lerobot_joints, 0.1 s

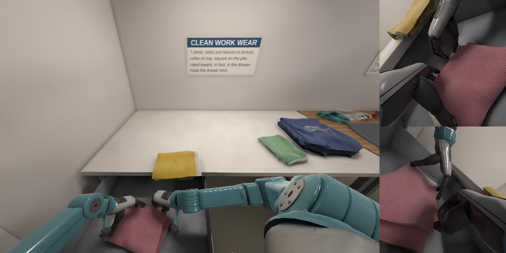R joints 21 46 -47 113 0 -44 51, 485 -191 698, 25 7 -96, 93 26 26, 22, tips 15 29 125, 21 66 125, 4 66 126. L joints 75 -1 -90 50 84 -47 -29, 540 -72 701, -4 12 -99, -25 96 13, 96, tips 9 28 115, 23 -120 117, 4 -77 125. Torso joints 230. Base. Head -45 30. Camera 164 -64 1308, 61 -61 -50, -71 -71 0
{"right_j1.pos": 21.1, "right_j2.pos": 45.7, "right_j3.pos": -46.6, "right_j4.pos": 112.6, "right_j5.pos": -0.3, "right_j6.pos": -43.6, "right_j7.pos": 51.1, "right_grip.pos": 23, "right_thumb_x.pos": 15.4, "right_thumb_y.pos": 29.1, "right_thumb_z.pos": 124.6, "right_index_x.pos": 21.0, "right_index_y.pos": 66.1, "right_index_z.pos": 125.1, "right_middle_x.pos": 4.2, "right_middle_y.pos": 66.3, "right_middle_z.pos": 125.5, "left_j1.pos": 75.0, "left_j2.pos": -0.9, "left_j3.pos": -90.0, "left_j4.pos": 50.3, "left_j5.pos": 83.6, "left_j6.pos": -47.0, "left_j7.pos": -28.7, "left_grip.pos": 100, "left_thumb_x.pos": 9.2, "left_thumb_y.pos": 28.0, "left_thumb_z.pos": 115.1, "left_index_x.pos": 22.6, "left_index_y.pos": -119.9, "left_index_z.pos": 117.3, "left_middle_x.pos": 4.3, "left_middle_y.pos": -77.4, "left_middle_z.pos": 124.8, "t1.pos": 229.6, "forward.pos": 0.0, "left.pos": 0.0, "turn_left.pos": 0.0, "pan.pos": -44.9, "tilt.pos": 30.1}

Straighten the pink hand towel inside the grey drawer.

{"right_j1.pos": 20.9, "right_j2.pos": 45.5, "right_j3.pos": -46.7, "right_j4.pos": 111.9, "right_j5.pos": -0.7, "right_j6.pos": -43.1, "right_j7.pos": 51.2, "right_grip.pos": 30, "right_thumb_x.pos": 14.3, "right_thumb_y.pos": 22.2, "right_thumb_z.pos": 125.6, "right_index_x.pos": 21.0, "right_index_y.pos": 65.7, "right_index_z.pos": 125.1, "right_middle_x.pos": 4.2, "right_middle_y.pos": 66.4, "right_middle_z.pos": 125.5, "left_j1.pos": 75.4, "left_j2.pos": -2.1, "left_j3.pos": -89.9, "left_j4.pos": 47.4, "left_j5.pos": 83.9, "left_j6.pos": -48.1, "left_j7.pos": -29.6, "left_grip.pos": 100, "left_thumb_x.pos": 9.3, "left_thumb_y.pos": 27.8, "left_thumb_z.pos": 115.2, "left_index_x.pos": 22.3, "left_index_y.pos": -119.2, "left_index_z.pos": 118.0, "left_middle_x.pos": 3.9, "left_middle_y.pos": -77.9, "left_middle_z.pos": 125.3, "t1.pos": 229.3, "forward.pos": 0.0, "left.pos": 0.0, "turn_left.pos": 0.0, "pan.pos": -44.9, "tilt.pos": 30.1}
